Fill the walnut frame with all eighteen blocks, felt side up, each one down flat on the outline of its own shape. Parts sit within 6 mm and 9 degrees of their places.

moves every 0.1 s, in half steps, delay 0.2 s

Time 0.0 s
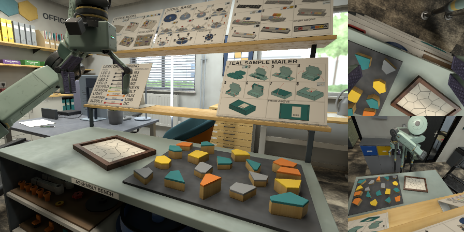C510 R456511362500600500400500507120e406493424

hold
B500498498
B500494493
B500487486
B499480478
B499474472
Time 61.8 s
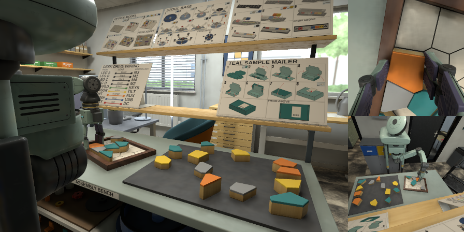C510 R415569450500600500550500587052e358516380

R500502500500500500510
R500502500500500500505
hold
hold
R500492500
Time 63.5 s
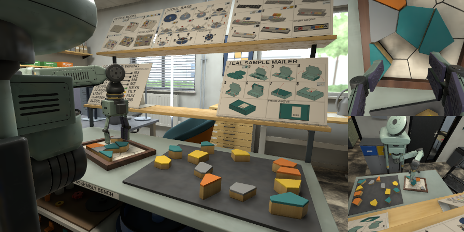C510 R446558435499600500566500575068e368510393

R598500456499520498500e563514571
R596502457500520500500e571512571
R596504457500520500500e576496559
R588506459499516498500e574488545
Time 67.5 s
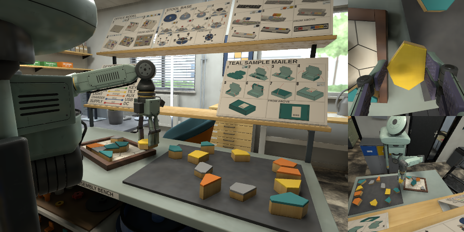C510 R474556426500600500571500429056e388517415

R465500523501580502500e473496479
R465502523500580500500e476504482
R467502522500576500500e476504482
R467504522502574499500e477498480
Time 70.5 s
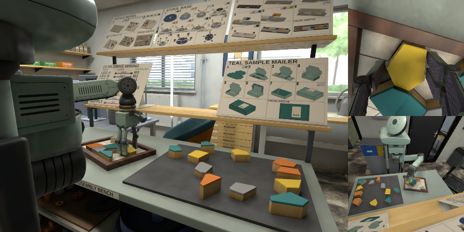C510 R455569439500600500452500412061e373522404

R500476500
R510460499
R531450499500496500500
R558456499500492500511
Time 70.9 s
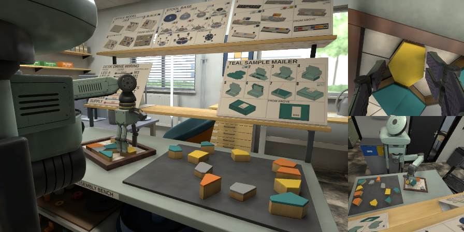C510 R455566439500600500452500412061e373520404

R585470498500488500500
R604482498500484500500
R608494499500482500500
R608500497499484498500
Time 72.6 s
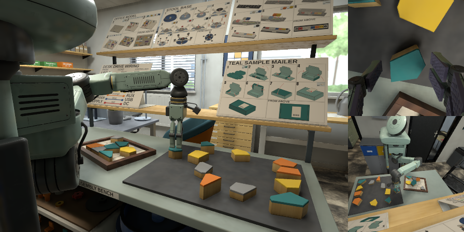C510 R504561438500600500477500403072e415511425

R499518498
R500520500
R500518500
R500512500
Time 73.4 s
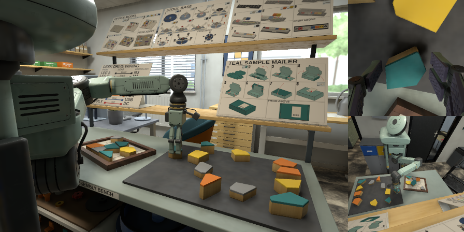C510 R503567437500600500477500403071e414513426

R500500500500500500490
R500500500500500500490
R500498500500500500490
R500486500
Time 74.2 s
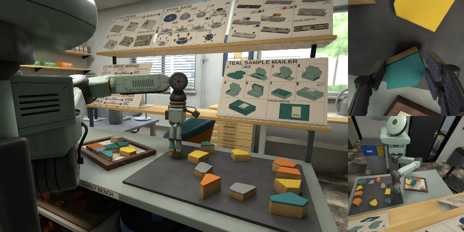C510 R503564437500600500477500403060e414512425

R423468502500452500500
R404482501500438500500e420506470
R400490501498430501500e415516467
R401498503498428501500
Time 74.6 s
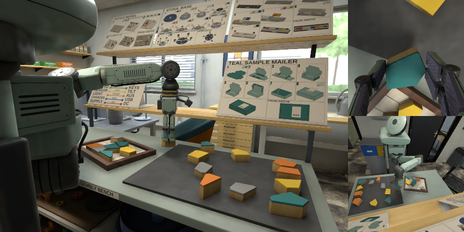C510 R493554437501600501497501400060e405507420

R398500501499426502500
R396500500499426502500
R401500503498428501500
R402502502498428501500e434508438
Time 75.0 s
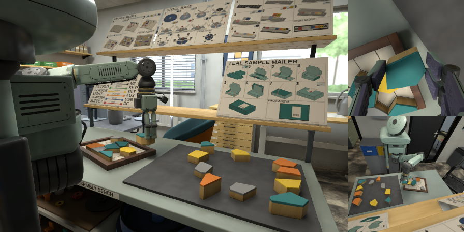C510 R471553437501600500549500413060e386507409

R402504502501428502500e438524445
R417508502501436502500
R432510502498446501500
R456514500498466501500
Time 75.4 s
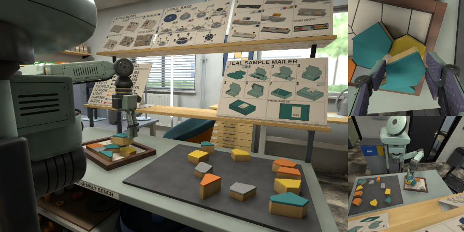C510 R450554438501600500587500450060e371509396

R479518500501484502500
R494514500
R498506501
R501502502
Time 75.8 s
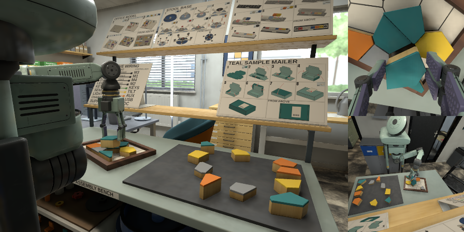C510 R440557438500600500597500477060e366509388

hold
hold
hold
R499504498499498498500
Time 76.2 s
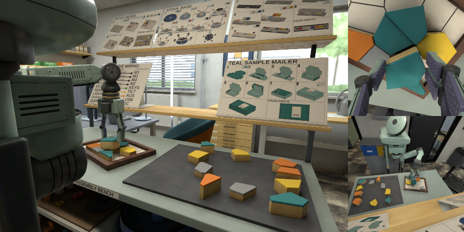C510 R440558438500600500597500477060e366510388

R499512498
R499522498
R500530500
R500532500
R500526500
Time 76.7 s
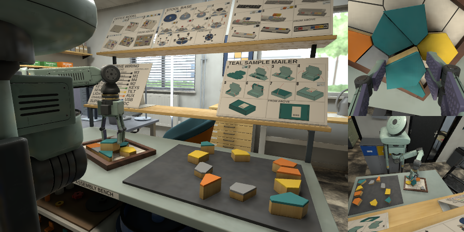C510 R440560438501600500597499478060e365511388

R500518500
R500510500
R500504500
hold
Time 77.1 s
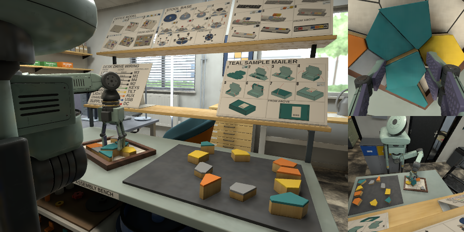C510 R440566438500600500597500478060e364513388

hold
R500502500500500500510
R500502500500500500505
hold
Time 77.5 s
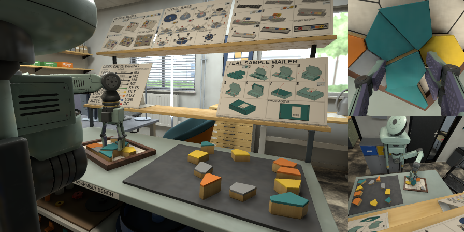C510 R440566438500600500598500478060e364513388

hold
R500492500
R500478500
R511464495
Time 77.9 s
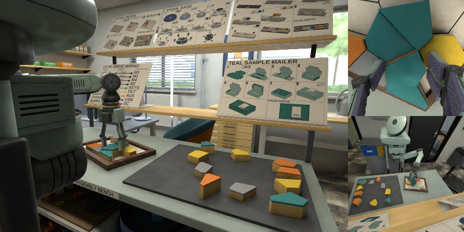C510 R440566438500600500598500478065e364513388

R531460486
R555468475500502500506
R579480464500504500500e537492545
R594490457500506500500e544508564
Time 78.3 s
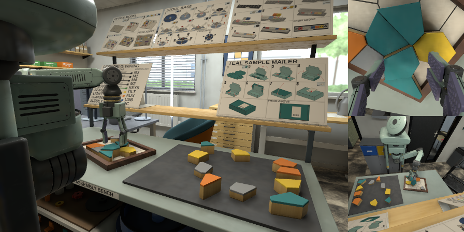C510 R443560436500600500598500478065e366510389

R598498456500508500500e554498563
R600500456499510498500e564500567
R598500456499510498500e571506569
R598500456500510500500e579498562
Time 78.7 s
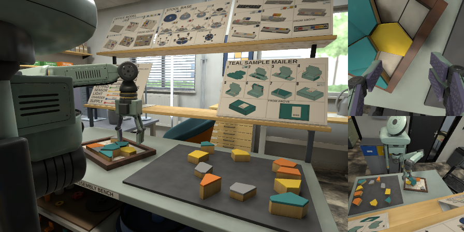C510 R461557428500600501596500474071e376508400

R596500457500510500500e584500558
R597500454499510498500e593510560
R598500456499510498500e596500549
R596500457499510498500e603506544
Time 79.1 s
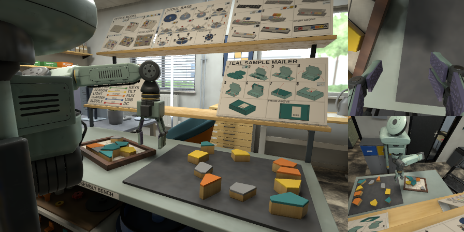C510 R482557418500600501594501466071e393508414

R598500456499510498500e609514543
R600502456499512498500e609506530
R600500456500512500500e608488514
R595498455500510500500e606486504
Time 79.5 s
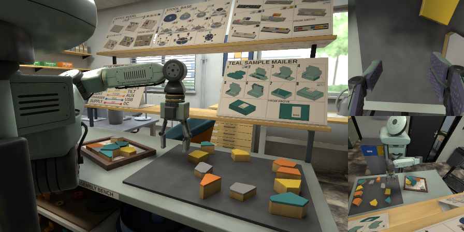C510 R503557409500600500591500459071e415510424

R597498454499510498500e607494502
R596500459499510498500e608524505
R596500459499510498500e610524497
R596502457499510498500e604510484
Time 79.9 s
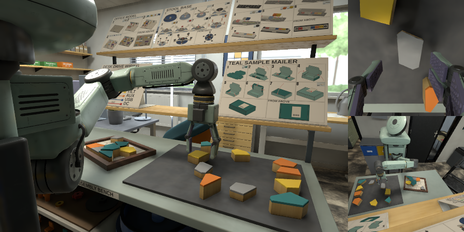C510 R524557399499600500588501452071e439508426

R598500456501512498500
R598500456501512498500
R598500456501510498500
R596500457499508498500
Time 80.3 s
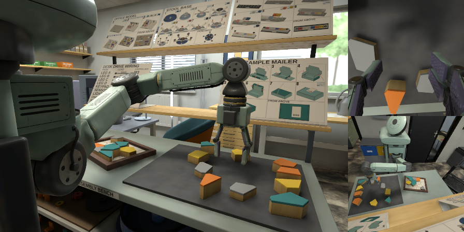C510 R545557390499600500584500445071e463511423

R596502459499508498500
R589506463499506498500
R574510468501504498500
R552514478501504498500
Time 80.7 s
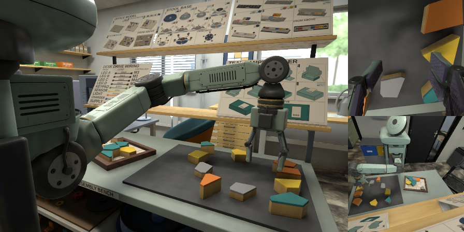C510 R566557380499600500580500440071e484511413

R527520492
R510518499
hold
hold
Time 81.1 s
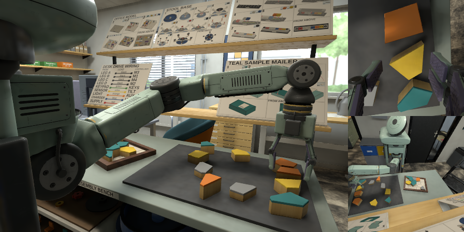C510 R578560375499600500578501438071e494513405

hold
R496504499
R493508498
R495514497
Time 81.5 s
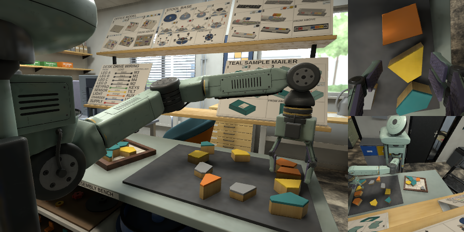C510 R578561375500600500578500438071e494514406

R498520499
R500518500
R501510502
R500504500
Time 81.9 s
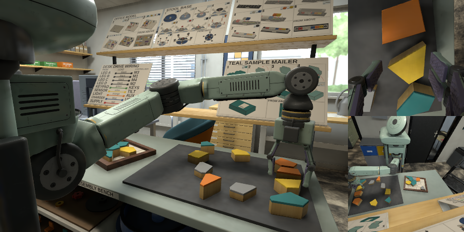C510 R577564374500600500578500438071e494515407

hold
hold
R500500500500500500460
R500500500500500500460
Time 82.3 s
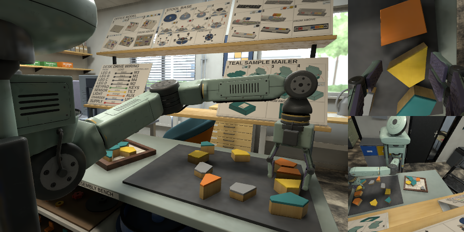C510 R577566374500600500578500438071e494516407

R500500500500500500460
R500500500500500500460
R500498500500500500460
R500500500500500500490
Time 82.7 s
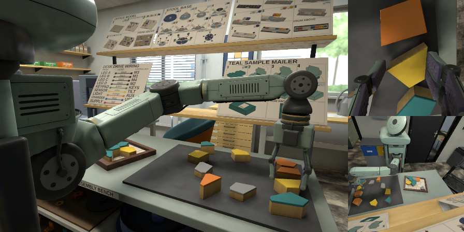C510 R577566374500600500578500438059e494516407

R500500500500500500490
R500500500500500500490
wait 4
R500484500
R500464500
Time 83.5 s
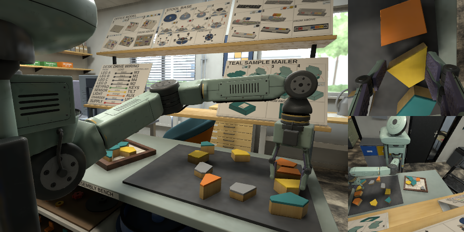C510 R577566374500600500578500438059e494516407

R496444501
R488436503500502500500
R461446516500508500500
R433464528500516500500e443488540
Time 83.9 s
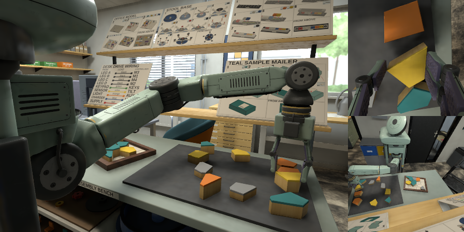C510 R577559374500600500578500438059e493513406

R413480536500528500500
R403490539499538502500
R397496541499548502500
R399500540499554502500
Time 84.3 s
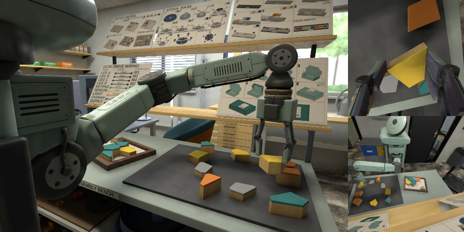C510 R564550379501600500570499429059e482509413

R397502541501556502500
R399502540501556502500
R400500542501558502500e405520530
R402500542499558502500e400512521
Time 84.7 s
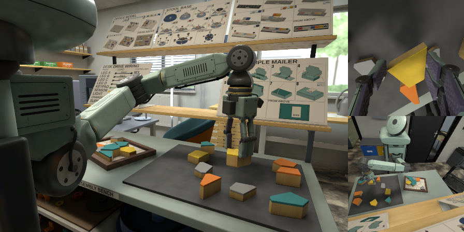C510 R543550388501600500538500408059e462512424

R397502541499558502500e391504514
R399502540501558502500e389500504
R397500541501558502500e386498494
R397500541501558502500e383496485
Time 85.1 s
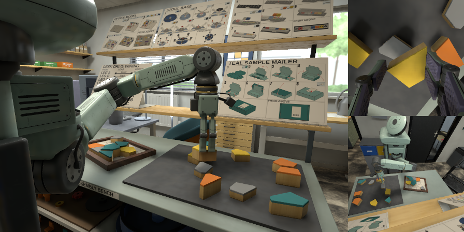C510 R521550397501600500497500400059e440515429

R399500540499558502500e387502479
R399500540499558502500e386500469
R399502540501558502500e386498459
R397500541501558502500e390500452
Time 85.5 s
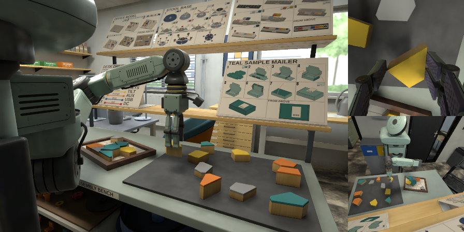C510 R499550406501600500455501411059e415515426

R399500540501556502500e396500443
R398500543501556502500e398494432
R401502540501552502500e411500433
R403504539499548502500e417502431
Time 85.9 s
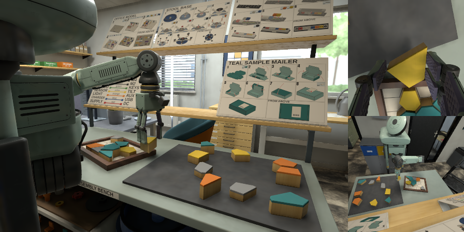C510 R477550415501600500422501438059e391515416

R416508533498538501500e434494432
R431512529500528500500e450498444
R457518517502516501500e469504465
R479520508501508502500e484498480
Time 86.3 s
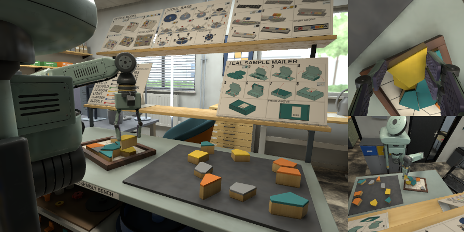C510 R457551423501600499405500468059e373515401

R493514504e494488485
R497506503e496484487
Re500488492
R500500500
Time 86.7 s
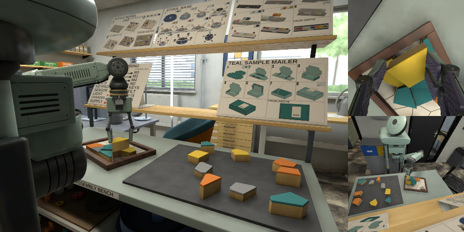C510 R451554425500600500403500476059e368515396

hold
hold
R500504500
R499512498
R499520498
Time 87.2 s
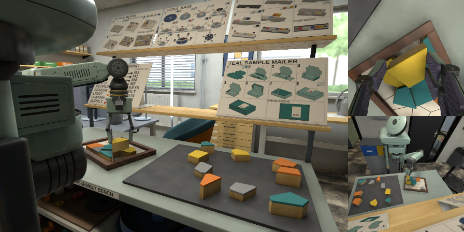C510 R451555425500600500403500475059e368513395

R500524500
R500528500
R500528500
R500524500
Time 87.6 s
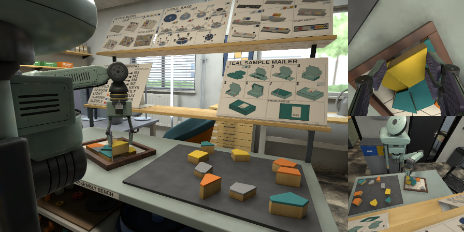C510 R451558425500600500403500475059e368515395

R500520500
R500514500
R500508500
R500504500
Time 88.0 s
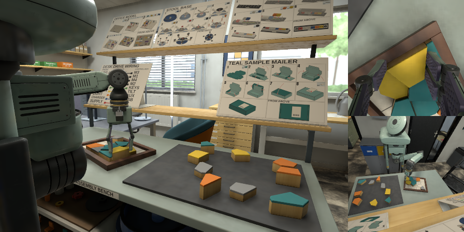C510 R451564425500600500403500475059e367518395

hold
hold
R500502500500502500510
R500502500500502500505
R500502500500500500500
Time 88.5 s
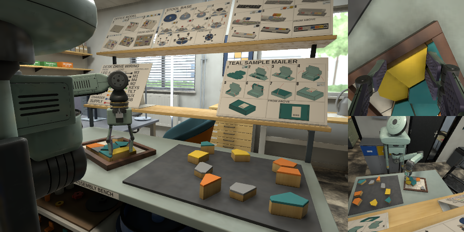C510 R451565425500600500403500475059e367518395

hold
R502490499
R504476499
R521466494500504500494
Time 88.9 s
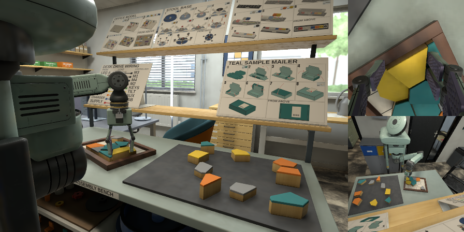C510 R451565425500600500403500476064e367518395

R549468483500510500500
R578476475500516500500e555464544
R597486469500524500500e571464556
R604494465500528500500e583470561
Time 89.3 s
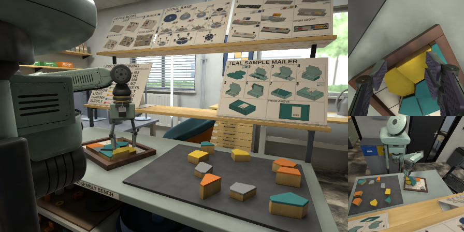C510 R456559424500600500402500479058e371515398

R606498464500530500500e589476559
R607498466499530498500e600500568
R607500466499530498500e607518570
R605502467499530498500e609512557
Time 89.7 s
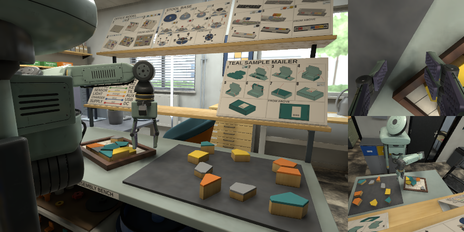C510 R477557416499600500400499498058e388507411

R604502465499530498500
R604502465501530498500
R606504464501532498500
R595512470500528500500
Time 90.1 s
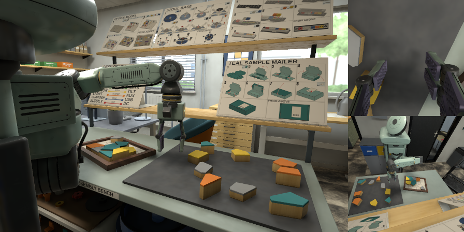C510 R500557409499600500402500521058e412509423

R580522474500522500500
R556528483499514498500
R527528494
R508522500501502498500
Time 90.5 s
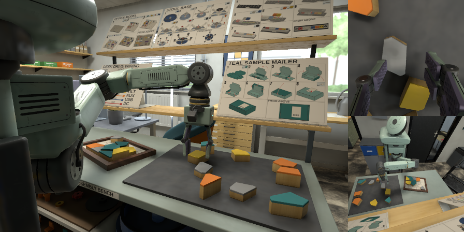C510 R521560402499600500408499540058e435509427

hold
hold
hold
R494504495
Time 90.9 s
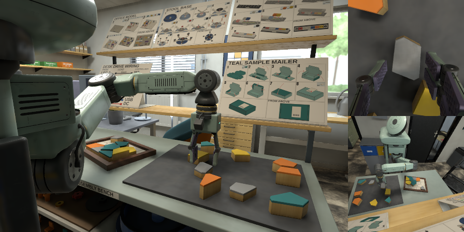C510 R524564401500600500410500543058e439511428

R493508492498500501500
R496512495
R499516498
R500516500
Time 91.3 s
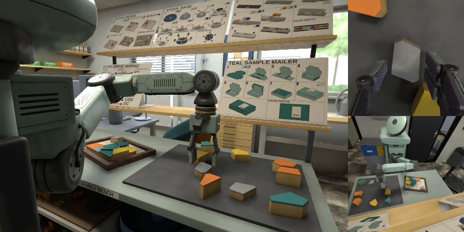C510 R524565400500600500410500543058e438511428

R500514500
R498510501
R498506501
hold
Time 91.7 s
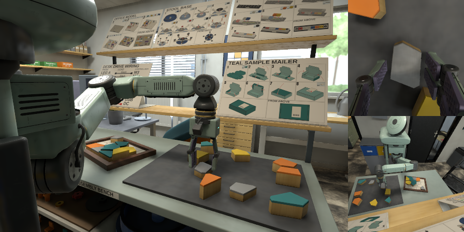C510 R524568400500600500410500543058e438513428

hold
R500500500500500500460
R500500500500500500460
R500500500500500500460
